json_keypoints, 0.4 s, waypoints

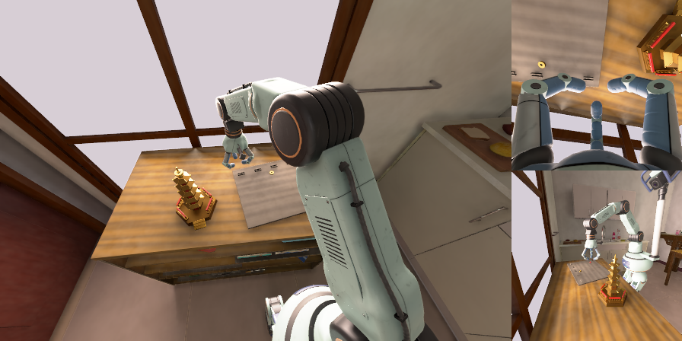R 539 227 187, -2 0 -100, 25 97 0, 36, tips 0 -26 132, 22 13 132, -23 13 132. Base. Head -6 50. Camera 47 202 715, 64 -7 -77, -11 -99 0
{"arm": {"points": [541.3, 226.6, 306.6, 532.3, 199.5, 186.8, 546.3, 253.8, 186.6], "thumb": [0.0, -26.3, 132.5], "index": [22.4, 12.8, 132.2], "middle": [-22.6, 12.8, 132.4]}, "base": [0.0, 0.0, 0.000], "head": [-0.106, 0.872]}

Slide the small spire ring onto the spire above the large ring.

{"arm": {"points": [585.5, 119.6, 212.4, 578.7, 92.7, 92.3, 590.2, 147.7, 92.5], "thumb": [0.0, -26.2, 132.5], "index": [22.3, 12.3, 131.8], "middle": [-22.8, 12.6, 132.4]}}
